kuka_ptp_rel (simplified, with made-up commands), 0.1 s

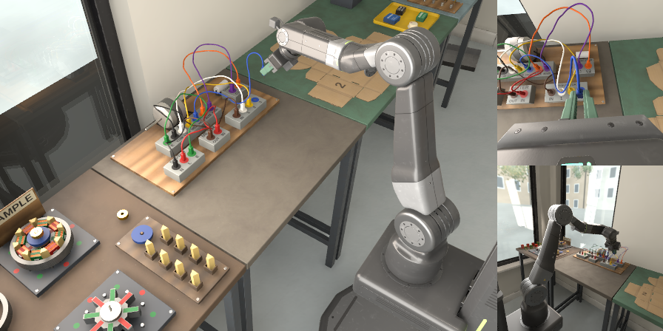R joints 14 28 69 13 44 -21, 682 -183 1002, 64 0 -77, 2 -100 1, 11. Torso joints 305. Base. Camera -49 845 1839, 44 -55 -71, -80 -60 -3

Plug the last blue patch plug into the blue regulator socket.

PTP_REL {A1 0.25, A2 1.15, A3 1.45, A4 2.53, A5 -3.33, A6 -2.59}
GRIP(0.0)
